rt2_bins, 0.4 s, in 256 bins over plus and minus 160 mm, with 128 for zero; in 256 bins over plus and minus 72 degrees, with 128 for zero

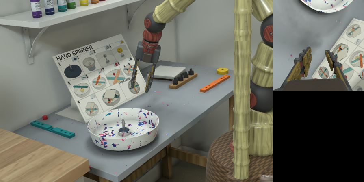R 564 22 124, 31 6 -95, 70 66 28, 46. Base. Camera -615 1110 703, 70 -63 -35, -69 -72 -8

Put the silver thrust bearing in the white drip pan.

0 167 63 125 137 130 97 166 128 128 128
